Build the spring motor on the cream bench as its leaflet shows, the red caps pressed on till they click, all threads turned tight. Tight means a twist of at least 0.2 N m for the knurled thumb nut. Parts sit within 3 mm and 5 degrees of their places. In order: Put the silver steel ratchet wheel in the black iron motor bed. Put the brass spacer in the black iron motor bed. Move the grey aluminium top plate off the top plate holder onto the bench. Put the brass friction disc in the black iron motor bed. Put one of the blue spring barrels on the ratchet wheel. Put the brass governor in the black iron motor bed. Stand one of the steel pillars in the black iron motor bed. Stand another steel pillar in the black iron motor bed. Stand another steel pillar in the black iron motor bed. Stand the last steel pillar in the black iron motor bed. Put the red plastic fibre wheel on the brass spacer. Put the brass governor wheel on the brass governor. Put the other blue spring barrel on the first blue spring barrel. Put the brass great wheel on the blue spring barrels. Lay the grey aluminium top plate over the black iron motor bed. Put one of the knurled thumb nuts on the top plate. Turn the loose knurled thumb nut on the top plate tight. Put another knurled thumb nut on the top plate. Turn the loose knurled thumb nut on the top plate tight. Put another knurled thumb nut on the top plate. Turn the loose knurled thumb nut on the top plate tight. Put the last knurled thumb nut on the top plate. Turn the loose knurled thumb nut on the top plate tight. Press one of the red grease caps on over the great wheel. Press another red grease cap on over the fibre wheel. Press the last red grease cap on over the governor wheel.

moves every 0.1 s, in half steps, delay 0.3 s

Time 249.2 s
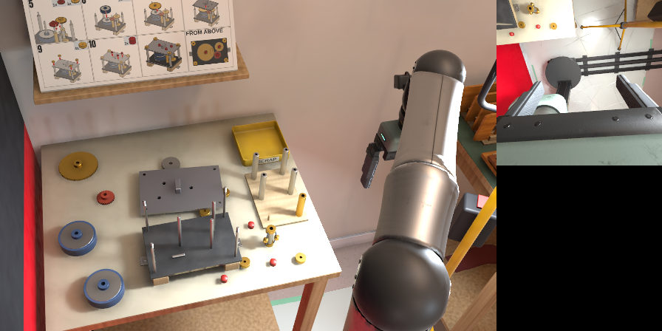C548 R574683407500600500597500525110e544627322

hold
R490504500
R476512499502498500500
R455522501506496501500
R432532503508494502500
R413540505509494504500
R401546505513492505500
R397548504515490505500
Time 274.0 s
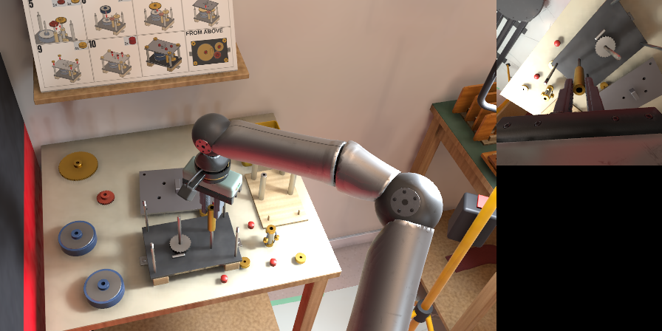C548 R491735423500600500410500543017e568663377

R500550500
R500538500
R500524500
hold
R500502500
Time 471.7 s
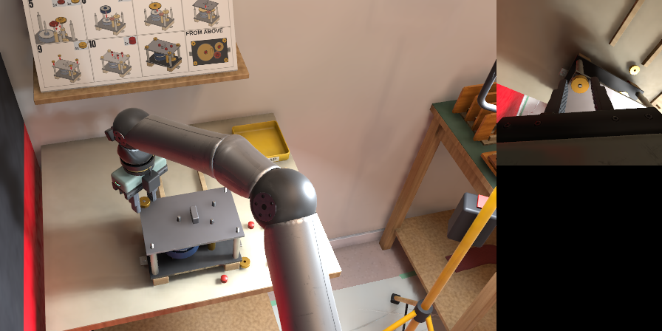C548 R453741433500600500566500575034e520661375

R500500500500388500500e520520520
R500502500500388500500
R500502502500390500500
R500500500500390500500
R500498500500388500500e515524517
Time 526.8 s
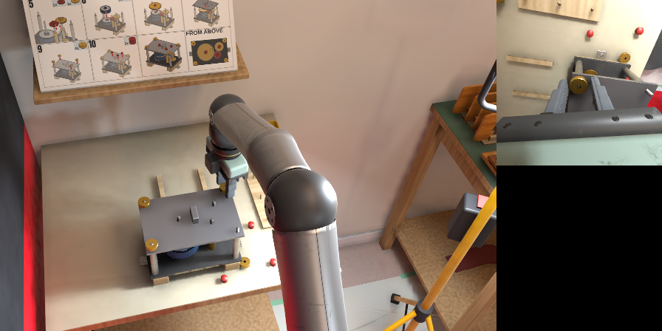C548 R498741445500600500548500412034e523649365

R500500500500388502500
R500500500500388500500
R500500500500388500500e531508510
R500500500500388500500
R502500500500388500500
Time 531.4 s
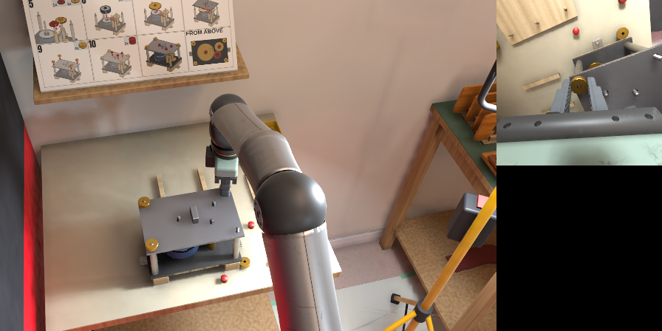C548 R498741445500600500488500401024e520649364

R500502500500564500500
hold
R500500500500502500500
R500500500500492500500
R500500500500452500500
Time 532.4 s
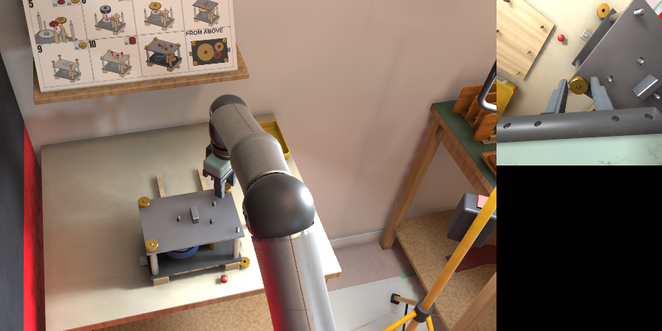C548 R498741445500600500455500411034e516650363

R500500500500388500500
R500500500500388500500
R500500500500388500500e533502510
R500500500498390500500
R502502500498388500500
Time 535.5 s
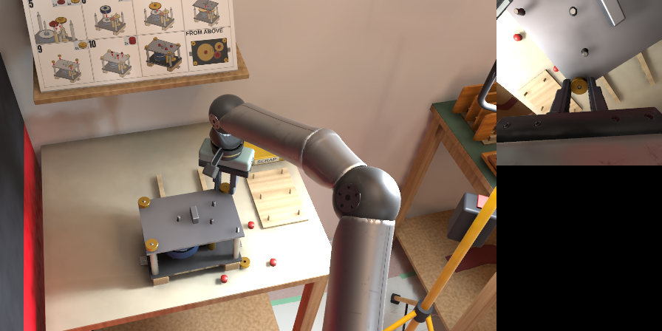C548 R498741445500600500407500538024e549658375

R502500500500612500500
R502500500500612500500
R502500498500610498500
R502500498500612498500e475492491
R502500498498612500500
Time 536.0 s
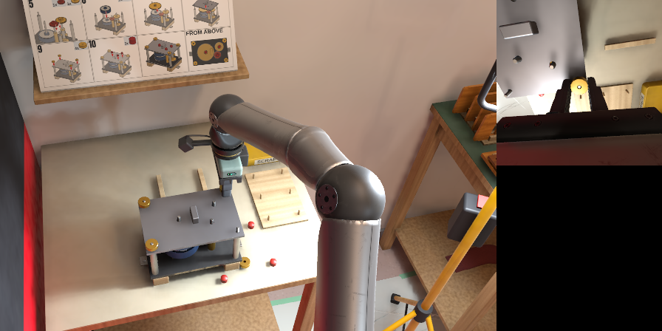C548 R498741445500600500480500598024e542653372

R502500498498612500500
R500500498500612500500
R500500498498612498500
R500500498498612500500
R500500498500612500500
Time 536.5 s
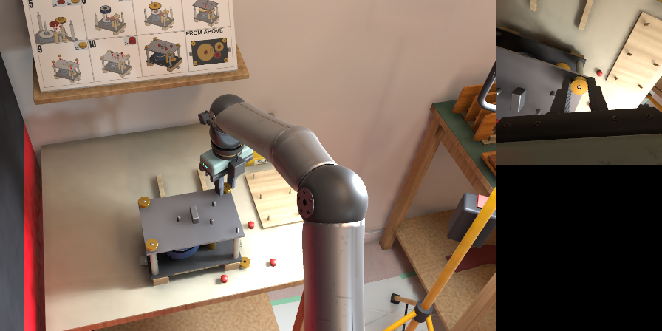C548 R498741446500600500577500564024e535651369

R500500498500612500500
R500500498500612500500e479498494
R500500498500612500500
R500500498500610500500
R500500498500612500500
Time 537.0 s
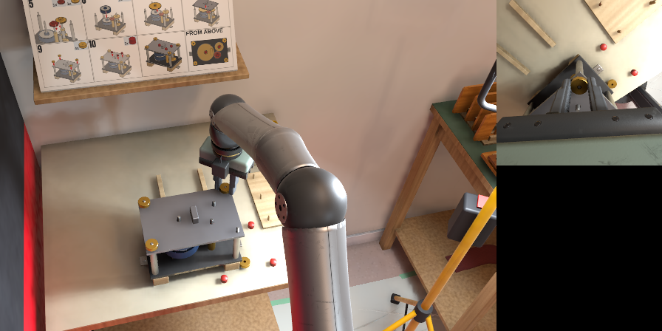C548 R498741446500600500588500452024e526650366

R498500498498612500500
R498498500498610500500
R498498500500610500500
R500498500500612500500e479502494
R500498500500604500510
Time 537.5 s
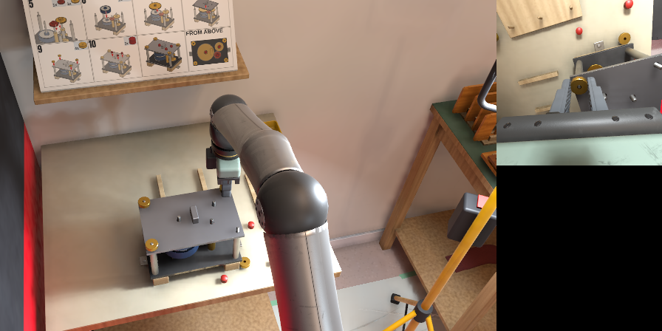C548 R498741445500600500498500400024e519649364

R500498500500564500500
R500498500500522500500
hold
R500502500500492500500
R500502500500450498500
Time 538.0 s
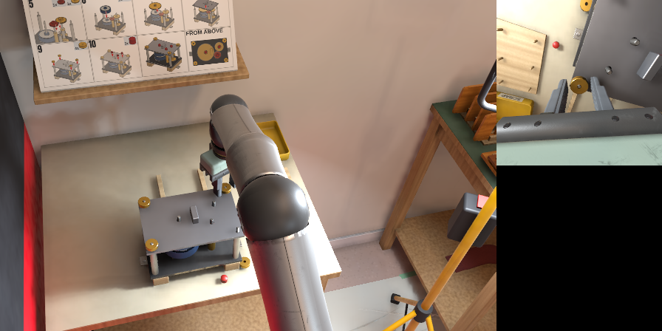C548 R498741445500600500421500438034e514650362

R500500500500408500500
R500498500500392500500
R502500500500390500500
R500502500498388500500
R500500500500388500500
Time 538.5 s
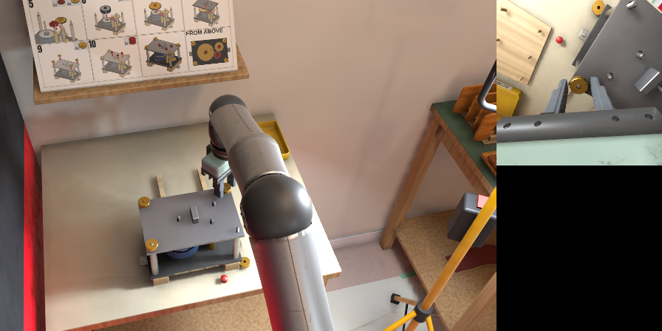C548 R498741445500600500445500416034e516650363

R500500500500388500500e533498509
R500500500500388500500
R500500500500388500500
R498500500500388500500
R500500500500388500500
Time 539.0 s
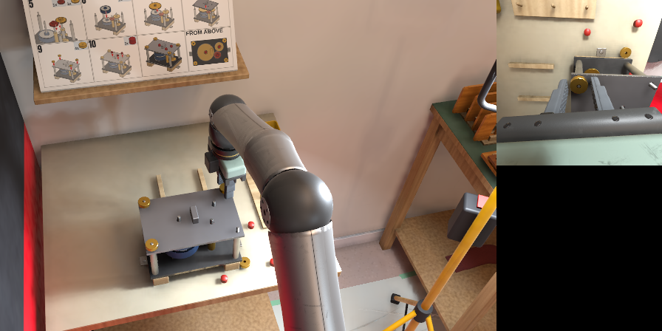C548 R498741445500600500548500412034e523649365

R502502500498388500500
R500500500498388500500
R500498500500388500500
R500500500500388500500e533506510
R500500500500388500500
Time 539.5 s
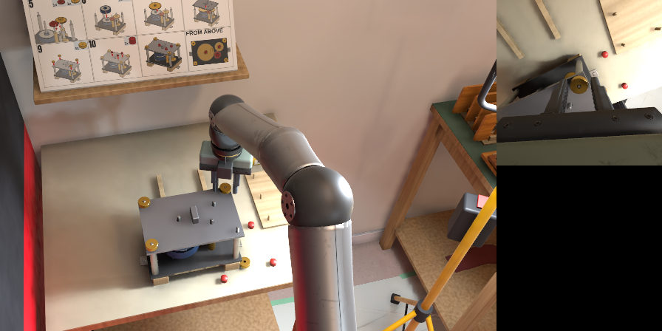C548 R498741445500600500600500501034e530650367

R502502500500388500500
R500500498500388500500
R500500500500388500500
R500500502500388500500
R500500500500388500500
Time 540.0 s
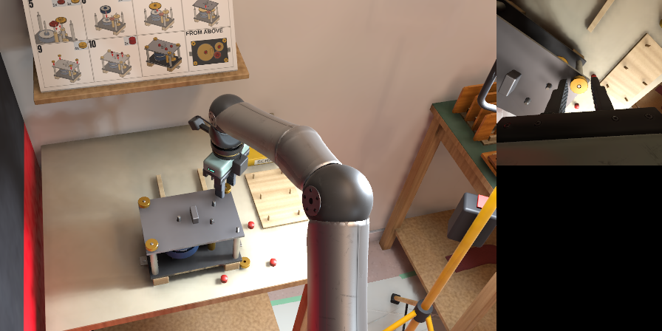C548 R498741445500600500545500589034e538652370

R500500500500388500500e534518515
R500502500498388500500
R500500500500390500500
R498500500500388500500
R500500500500396500466
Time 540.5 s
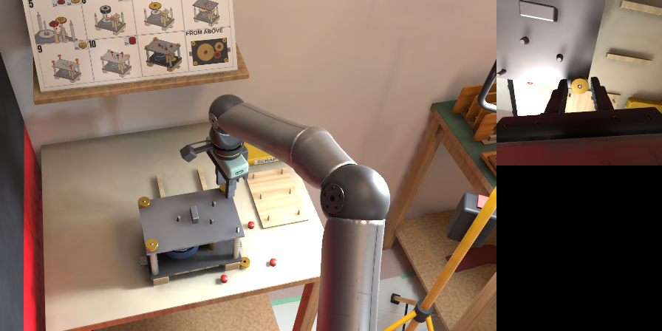C548 R498741445500600500442500581034e546655373

R502500502500438502500
R500500500500478500500
hold
hold
hold
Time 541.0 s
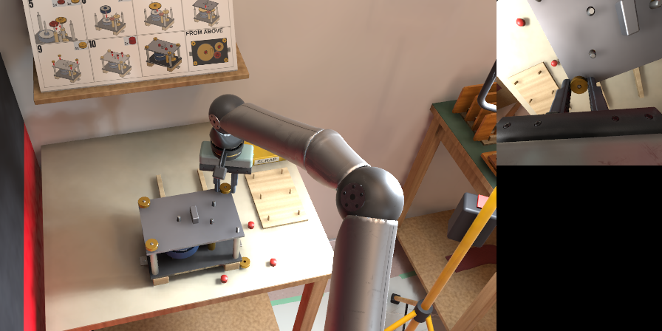C548 R498741445500600500400500504024e552660377

R500500500500550500500
R500500500500598500500
R500500500500610500500e478484489
R500500500500610500500
R500500500500612500500
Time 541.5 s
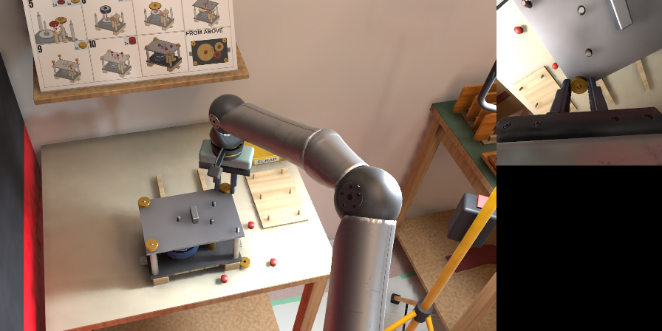C548 R498741445500600500404500528024e551659376

R500500500500614500500
R500500500500612500500
R500500500500612500500
R500500500500612500500
R500500500500612498500e477494491
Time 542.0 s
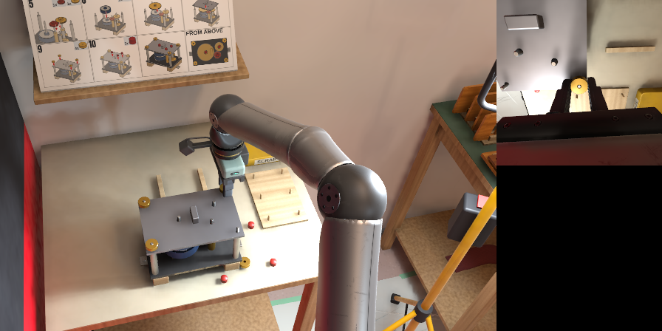C548 R498741445500600500480500598024e543654373

R500500500500612498500
R500500500500612500500
R500500500500612500500
R500500500500612500500
R500500500500612500500
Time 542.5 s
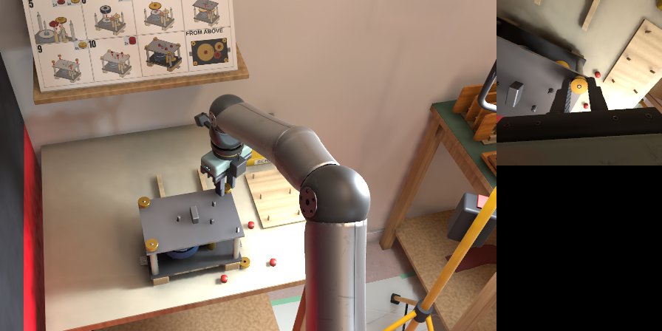C548 R498741445500600500570500572024e536652370

R500500500500612500500
R500500500500612500500
R500500500500612500500
R500500500500612500500e479500494
R500500500500612500500
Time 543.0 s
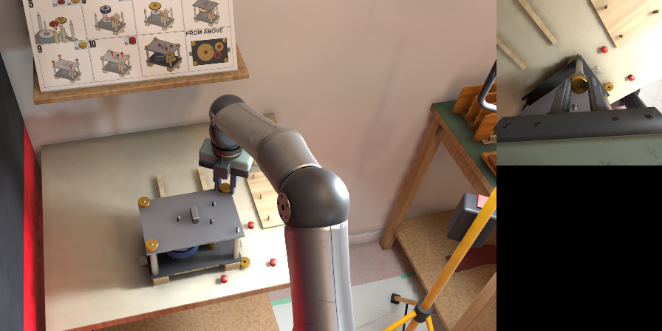C548 R498741445500600500592500462024e528650367

R500500500500612500500
R500500500500612500500
R500500500500612500500
R500500500498612500500
R500500500498612500500
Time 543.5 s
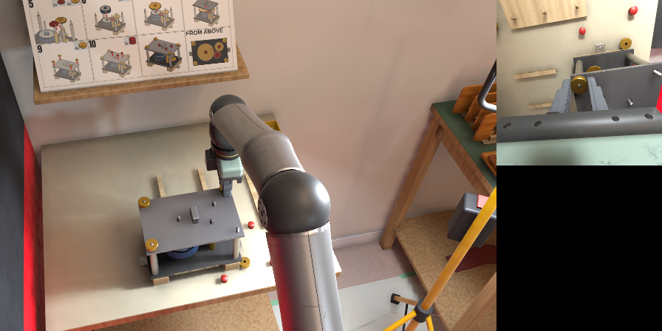C548 R498741445500600500509500400024e521650364

R500500500500604500510
R500500500500564500500e490500498
R500500500500522498500
hold
hold
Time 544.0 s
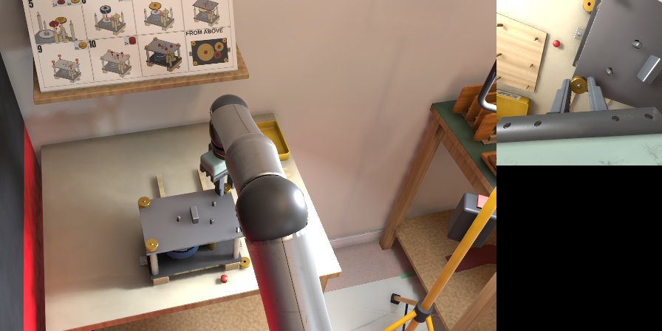C548 R498741445500600500421500439024e513650362

hold
R500500500500492500500
R500500500500452500500
R500500498500408500500
R500500498498390500500
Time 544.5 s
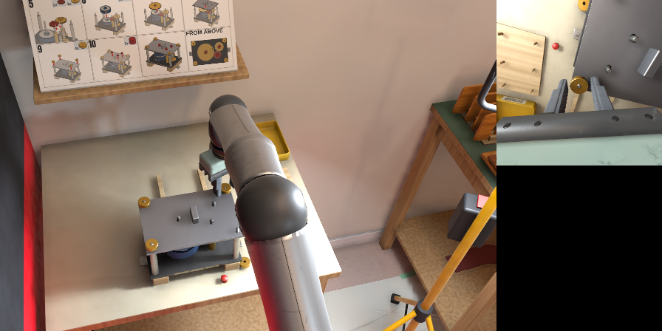C548 R498741445500600500419500442034e513650362

R500500500498388500500
R500500502500390502500
R502500500500388502500
R502500500500388500500e533500509
R500500500500388500500
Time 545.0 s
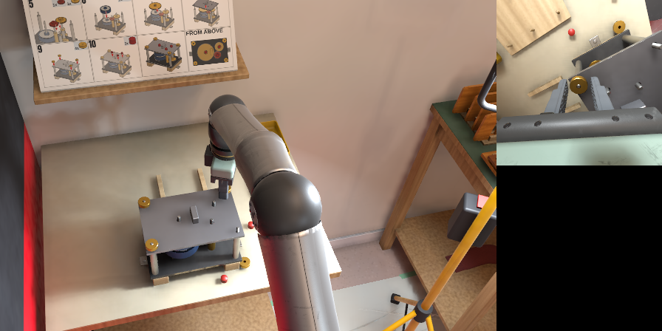C548 R498741445500600500495500400034e518650364

R500500500500388500500
R498500500500390500500
R500502500500388500500
R500500500500388500500
R500500500500388500500
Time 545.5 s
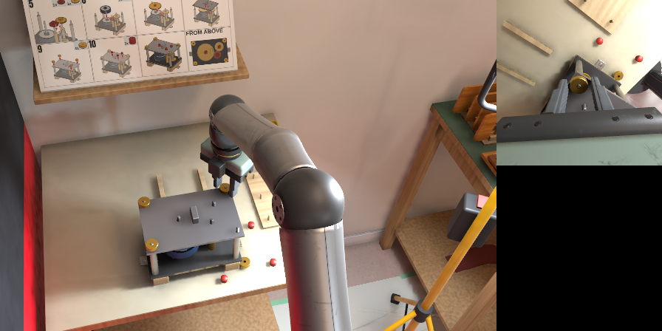C548 R498741445500600500586500449034e526650366

R500500500500388500500
R500500500498388500500e532508512
R500500500498388500500
R502500500500388500500
R500500500500388500500
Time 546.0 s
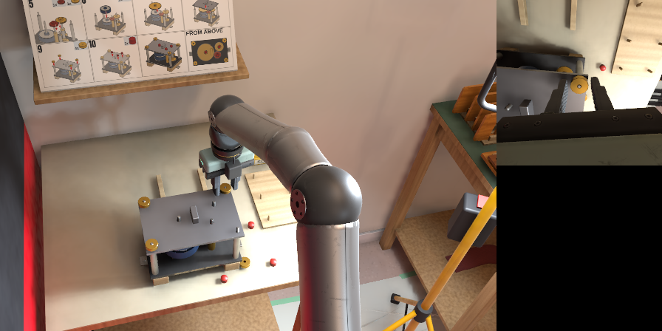C548 R498741445500600500590500543034e533651368

R500502500500388500500
R500502500500388500500
R500498500500390500500e532514512
R500500500500390502500
R500502500500388502500
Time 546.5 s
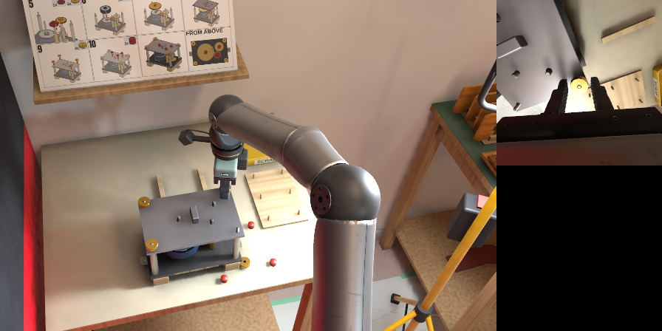C548 R498742445500600500493500600034e541653372

R500500500500388500500
R500500500500388500500
R500500500500396500466
R500500500500436500500
hold
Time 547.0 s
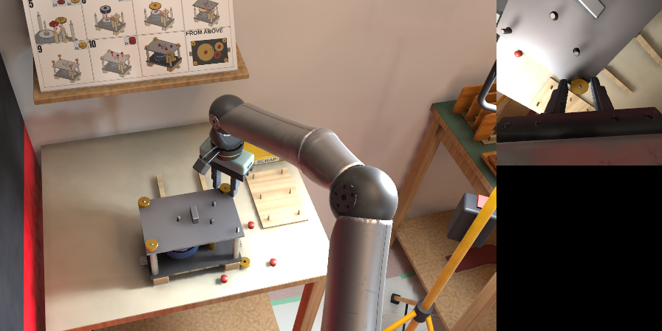C548 R498741445500600500409500541034e549657375

R500500500500498500500
hold
hold
R500500500500548500500e495496495
R500500500500596500500
R500500500500612500500
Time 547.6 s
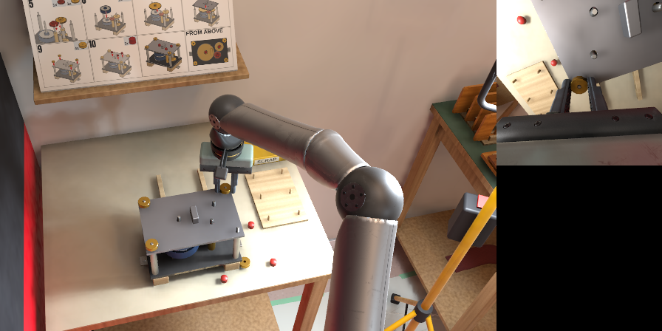C548 R498741445500600500400500503024e552660377

R500500500500612500500
R500500500500612500500
R500500500500612498500
R500500500500612498500
R500500500500612500500e478488489
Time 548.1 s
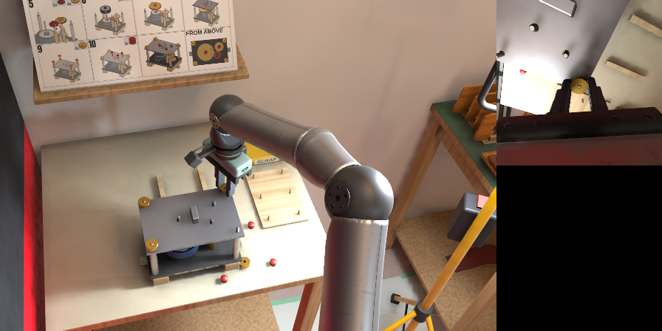C548 R498741445500600499441500581024e547656374

R500500500500610500500
R500500500500612500500
R500500500500612498500
R500500500500612498500
R500500500500612500500
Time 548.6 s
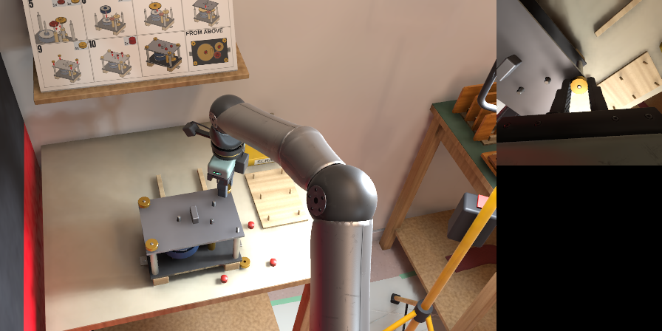C548 R498742445500600500543500590024e539652371

R500500500500612500500
R500500500500612500500e479496492
R500500500500612500500
R500498498500612500500
R500498500500612500500
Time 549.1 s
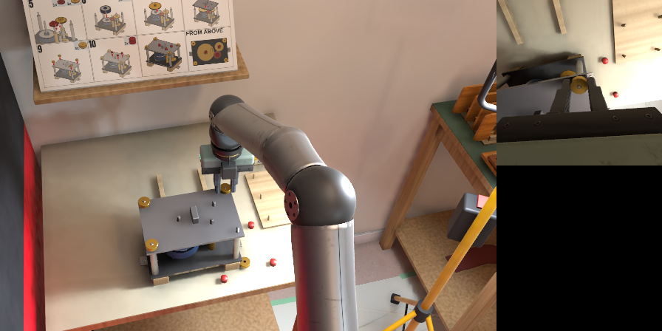C548 R498742445500600500600500504024e531650368

R500498500500612500500
R500498500500606500500
R500498500500568500500
hold
hold
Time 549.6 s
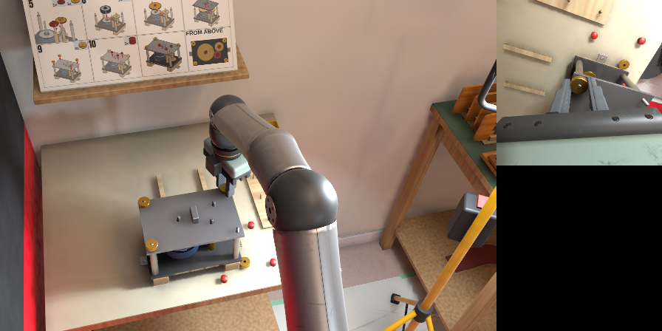C548 R498742445500600500561500420025e524650365

R502500500500502500500
R502500500500502500510
R500500500500502500507
hold
hold
hold
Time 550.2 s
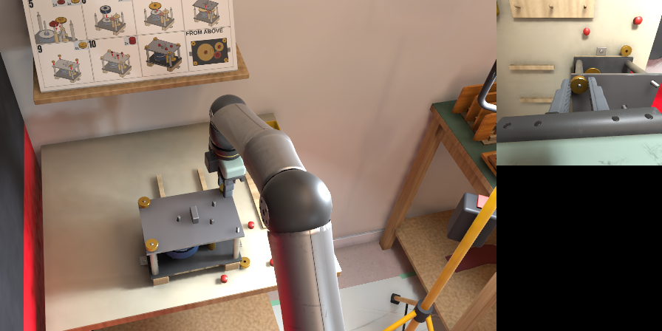C548 R498741445500600500535500406034e522649365

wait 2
R500482500
R502468498500496498505
R508470489501484496500
R512480480501470496500
R520484473503454494500
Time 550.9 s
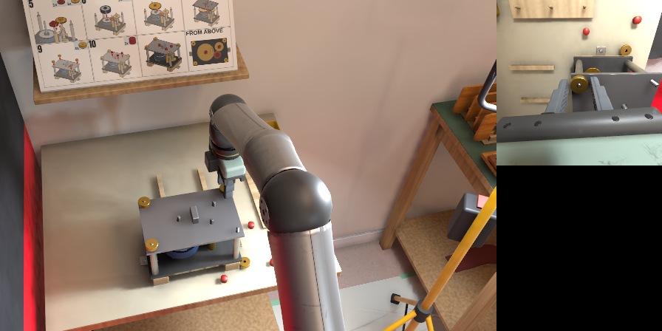C548 R498740445500600500534500406033e522649364

R525488468506442491500e525470464
R525490468508434491500
R524490470508430491500
R520492471509430494500
R518492473509432496500
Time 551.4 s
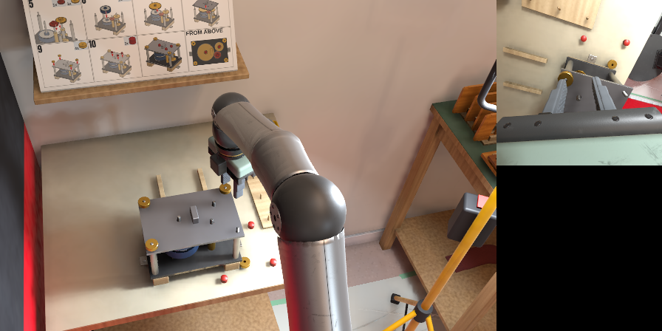C548 R502734440504600504564500423038e526643357

R520492473511432496500
R517494475511430496500
R516494472511430498500
R516494472510430502500
R516498472511430504500
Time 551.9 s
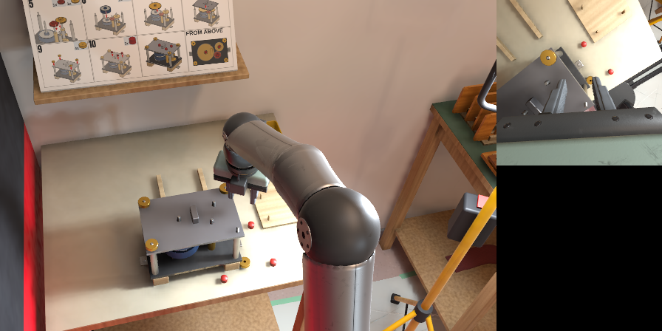C548 R508732432503599517598500480038e533635345

R514504472511432504500
R512510472509430504500
R512516472509430506500
R511528476509430508500
R506536479506430509500
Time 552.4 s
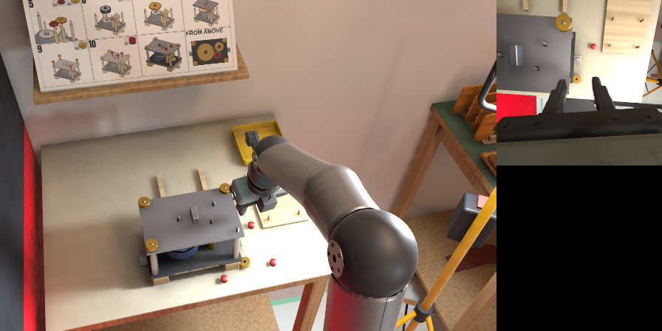C548 R512731424487596525589500546038e540630333

R503552484504434509500
R500566490504442509500e554528559
R499584494503466507500e550534567
R500594498e536536566
R498584500500498500500
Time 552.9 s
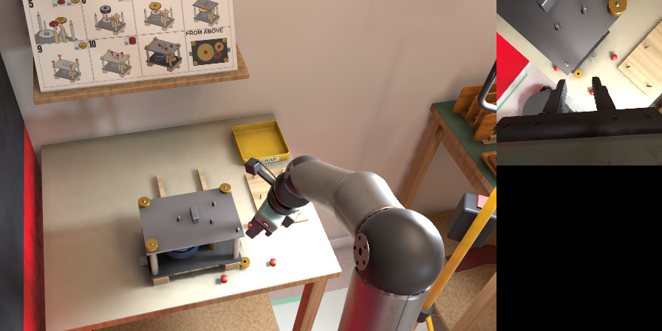C548 R514740418466593516542500591038e549632337

R500568500
R502546500
R502530500
R500514500
hold
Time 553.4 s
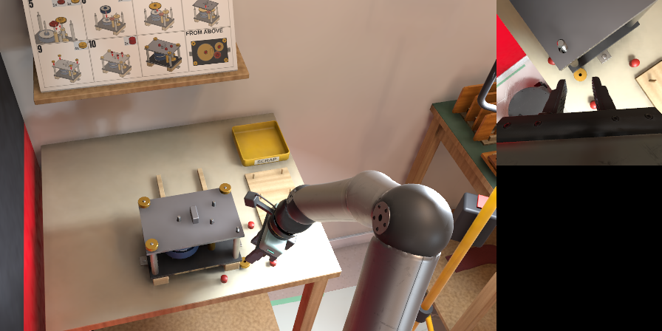C548 R514763417461591511527500596038e558642354

hold
hold
R496512501
R491524504
R489532506
